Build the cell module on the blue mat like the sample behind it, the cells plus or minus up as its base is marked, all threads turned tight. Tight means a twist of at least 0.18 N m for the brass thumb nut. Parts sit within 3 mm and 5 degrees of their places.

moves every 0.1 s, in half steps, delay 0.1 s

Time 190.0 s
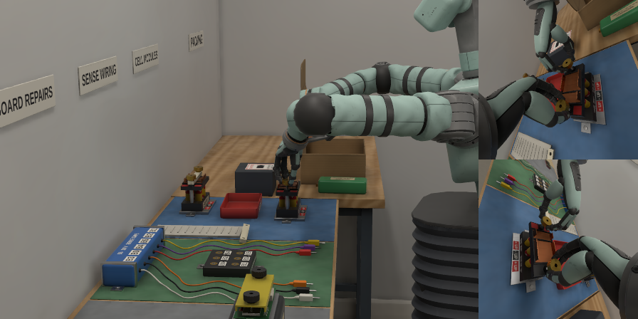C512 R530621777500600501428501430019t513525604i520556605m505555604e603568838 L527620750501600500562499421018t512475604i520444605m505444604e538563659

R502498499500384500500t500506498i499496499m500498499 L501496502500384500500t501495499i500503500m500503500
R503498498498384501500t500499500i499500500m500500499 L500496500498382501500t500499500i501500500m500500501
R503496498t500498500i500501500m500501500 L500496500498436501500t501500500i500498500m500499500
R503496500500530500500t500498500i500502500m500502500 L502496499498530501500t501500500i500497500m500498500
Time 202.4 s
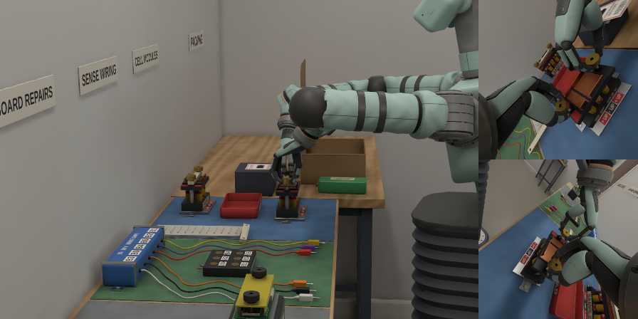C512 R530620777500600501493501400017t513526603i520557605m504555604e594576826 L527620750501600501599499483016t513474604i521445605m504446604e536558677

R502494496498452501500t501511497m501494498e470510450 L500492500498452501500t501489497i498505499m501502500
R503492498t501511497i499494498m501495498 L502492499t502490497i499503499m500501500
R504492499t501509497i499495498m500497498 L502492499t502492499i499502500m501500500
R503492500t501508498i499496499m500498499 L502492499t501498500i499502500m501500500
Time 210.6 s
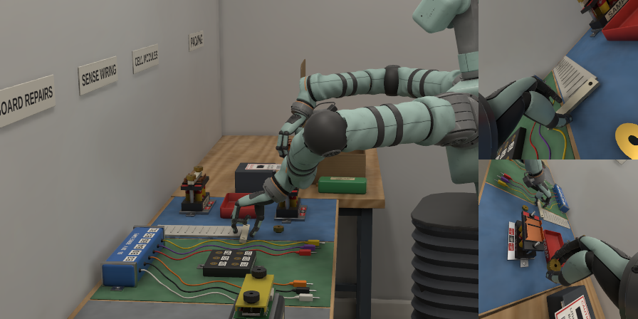C512 R532613793500600500421500439017t513525604i520555605m505554605e613568846 L499643713479598501598521493015t513480604i513442605m506463562e542571644

Lt500497500
L500500500t500497500i500504500
Lt500496500i500504500
Li500504500
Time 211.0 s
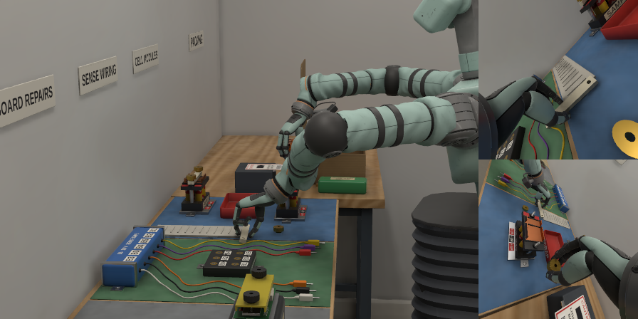C512 R532613793500600500421500439017t513525604i520555605m505554605e613568846 L499643713479598501597521493008t513475604i513446605m506463562e542571644

Li500502500
Lt500494498i501507498
Lt501487496i502514495m500500497
Lt501483493i503518492
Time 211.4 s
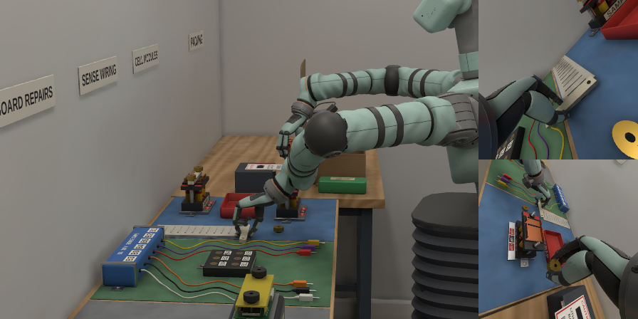C512 R532613793500600500421500439017t513525604i520555605m505554605e613568846 L499643713479598501597521493005t513474604i513448606m506463562e542571644

L504482502i503517493
L506458505t502483494i503518493m500500497
L514434519500500497500e498464507
L527420540500502493500t502482494m500500497e492456523
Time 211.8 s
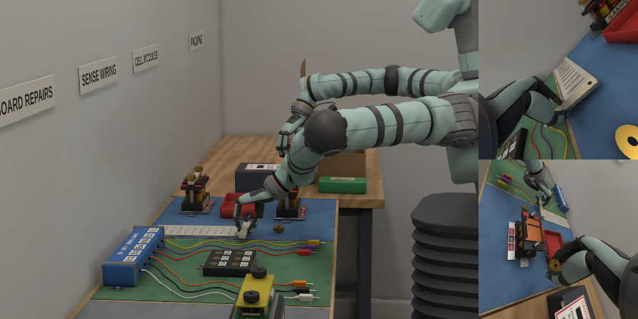C512 R532613793500600500421500439017t513525604i520555605m505554605e613568846 L499639713479598501597521493003t513473604i513450605m506463559e543569644

L536414558498502491500e488456534
L541414569498502491500m500500498e485460546
L550426580499504488500e482464563
L554444589499504488500m500500498e481470582
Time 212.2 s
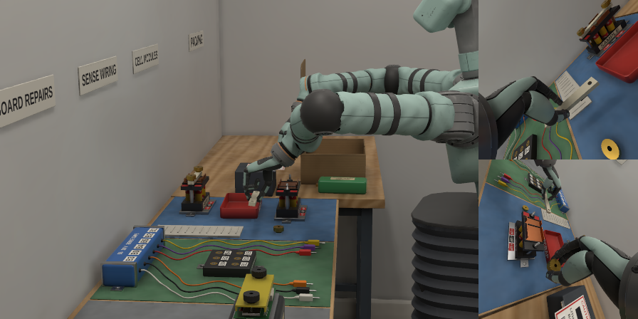C512 R532613793500600500421500439017t513525604i520555605m505554605e613568846 L507622725485599501598515492003t513472604i513450605m506463556e541559651

L559464596500502490500e482478593
L561482599500502490500
L558494594500504490500m500499498
Ri499491497 L553502585500504490500
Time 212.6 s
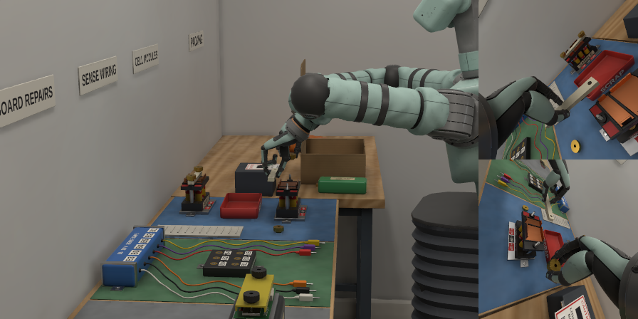C512 R532613793500600500421500439017t513525604i520555605m505554605e613568846 L519614746493600500599507489003t513472604i513450605m506463554e537554670

L538512561500502493500
L522526533501502494500
L511522512
L503508500
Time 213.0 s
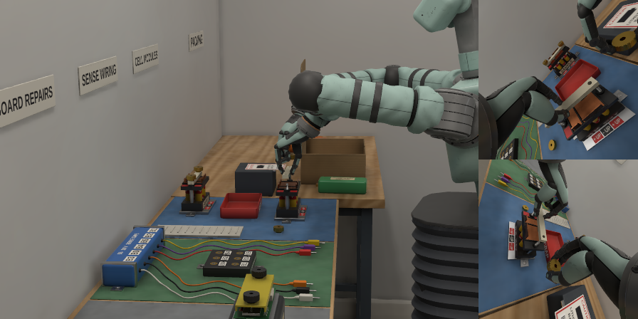C512 R532613794500600500421500439017t512524604i520555605m505554605e613568846 L528617760499600499599501487004t513472604i513450605m506462552e537555685

hold
hold
hold
hold
hold
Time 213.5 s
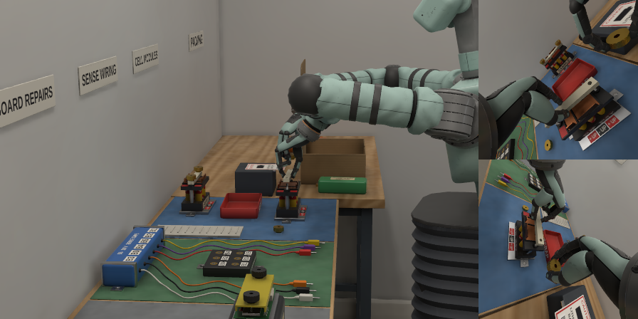C512 R532613793500600500421500439017t512524604i520555605m505553605e613568846 L528619760499600500599501487004t513472604i513450605m506462552e537556686

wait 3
L502498496501498502500
L502500496504496505500
L503500498504496505500
L503500498504496505500
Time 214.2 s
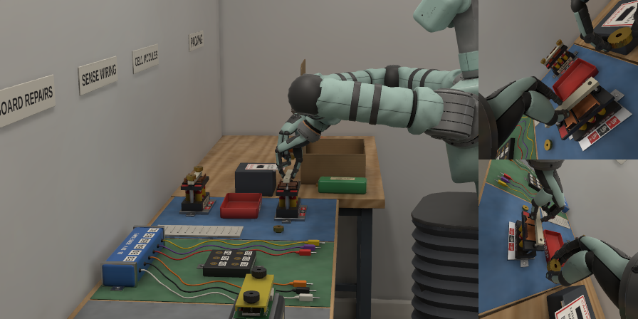C512 R532613793500600500421500439017t512524604i520555605m505553605e613568846 L528619760497600502599503489004t513472604i513450605m506462552e537557686

Rt502513497m500496499 L502502499
L502506499
L502508499
L502506499
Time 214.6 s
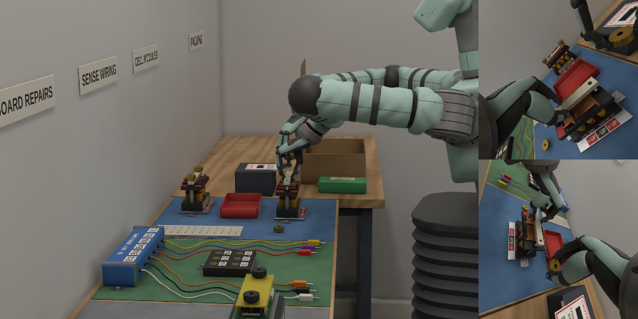C512 R532613793500600500421500439017t512524605i520555605m505554605e613568846 L528620760496600503599505490004t513472604i513450605m506462552e537557686

L503506498
Rt502511497i499493498m500496499 L503508498
Rt502510497i499494498m500497499 L500508497
L500506497
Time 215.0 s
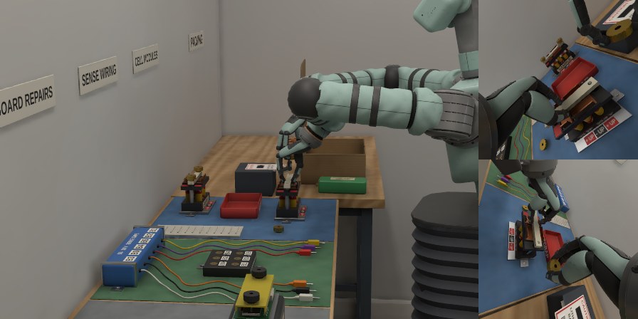C512 R532613793500600500421500439017t512524605i520555605m505554605e613568846 L528623760496600503599505490004t513472604i513450605m506462552e537559686

Rt502509498
Rt502511497
Rt502513496i499492498m500495498
Rt502514496
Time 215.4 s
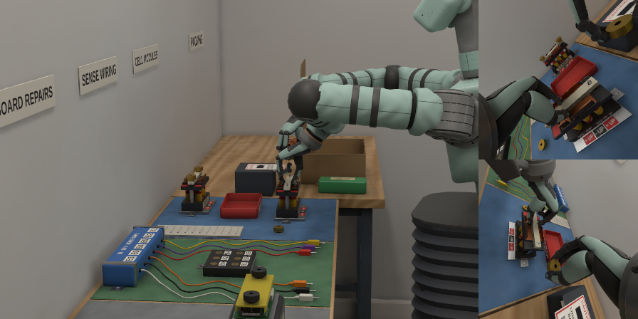C512 R532613793500600500421500439018t513524605i520555605m505554605e613568846 L528624760496600503599505490004t513472604i513450605m506462552e537560686

Lt502489496i502512496
Lt500497499i500503499
Lt500501500i500499500
Lt500501500i500499500
Lt500502500i500498500
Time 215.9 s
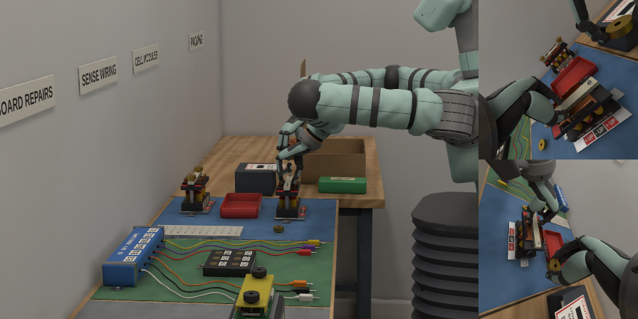C512 R532613793500600500421500439017t513524604i520555605m506554605e613568846 L528624760496600503599505490006t513473604i513448605m506462552e537560686

Lt500503500i500498500
Lt500504500i500497500
hold
Lt500504500
hold
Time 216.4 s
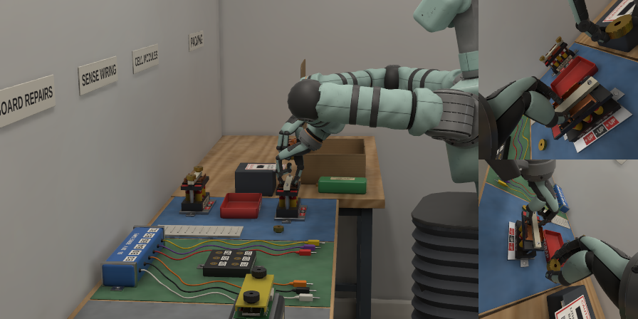C512 R532613793500600500421500439017t513524604i520555605m506554605e613568846 L528624760496600503599505490010t513476604i513445605m506462552e537560686

Li500498500
hold
hold
L503472500t500502501i500500499m499502510
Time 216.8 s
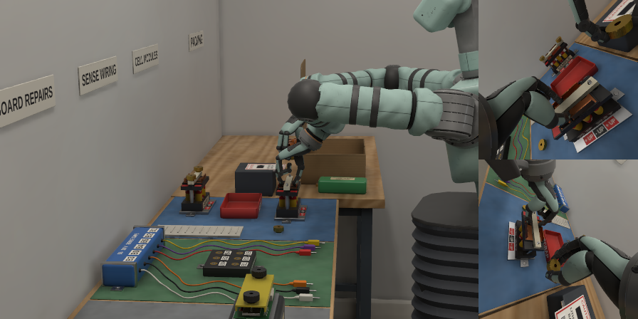C512 R532613793500600500421500439017t513524604i520555605m506554605e613568846 L528624760496600503599505490012t513478604i513444605m506462552e537560686

L502446493t500499500i500503499m499501507
L496446458499502498500t500502501i500499500
L490460420499502496500t500508501i500491501m500499503
L484480392499502496500t500513501i500485501m500500502
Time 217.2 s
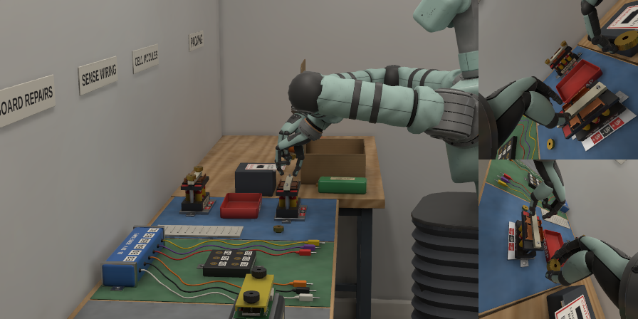C512 R532613794500600500421500439017t513524604i520555605m506554605e613568846 L528616757496600502599504490012t513478604i513445604m505463559e537554682

L481502377498502497500t500512500m500500502
L482522382496502498500m500500502
L484534395495502496500m500500501
L488534417t500501500
